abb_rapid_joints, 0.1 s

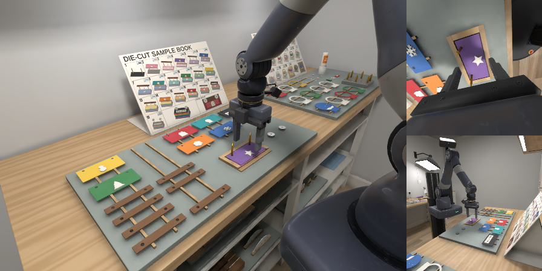R joints -10 37 103 0 40 79, 445 68 64, 0 0 -100, -93 -36 0, 67. Torso joints 499. Base. Camera -64 402 428, 81 -31 -50, -37 -93 -2
MoveAbsJ [-10.1,36.9,102.8,-0.1,40.1,78.9], vmax, fine, tool0;
g_MoveTo 67.2;
Set_torso [498.6];
Set_base [0.0,0.0,0.0];

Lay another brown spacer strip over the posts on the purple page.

MoveAbsJ [-12.4,33.5,102.3,-0.2,44.0,81.3], vmax, fine, tool0;
g_MoveTo 29.2;
Set_base [-0.1,0.0,0.0];
